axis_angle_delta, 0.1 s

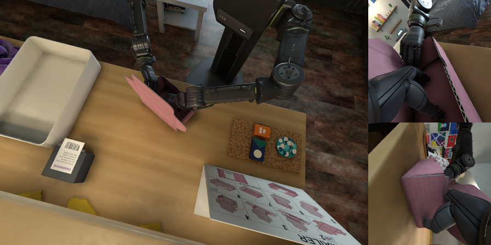R 617 -97 32, 72 19 -67, 4 95 30, 19, tips 13 28 103, 18 60 105, 3 59 105, -11 58 102, -23 57 92. L 592 19 14, 7 2 -100, -26 97 0, 73, tips 11 1 106, 17 -83 106, 3 -88 105, -11 -85 103, -23 -83 88. Base. Camera 815 219 711, -28 -15 -95, -63 77 6

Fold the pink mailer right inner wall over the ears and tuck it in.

right position: 0.2 -0.2 -0.9; rotation: -1.00 0.09 -0.01 3.4; gripper: 0.2; thumb: 0.1 0.9 -0.2; index: 0.0 -0.7 -0.1; middle: 0.0 -0.6 -0.1; ring: 0.1 -0.3 -0.1; little: 0.0 -0.1 0.0
left position: 0.0 0.2 -1.1; rotation: 0.49 0.81 -0.32 0.5; gripper: 5.8; thumb: 0.2 -0.3 0.1; index: 0.0 0.4 0.1; middle: 0.0 0.3 0.1; ring: 0.0 0.0 0.0; little: 0.0 -0.1 -0.1
base: 0.0 0.0 0.0
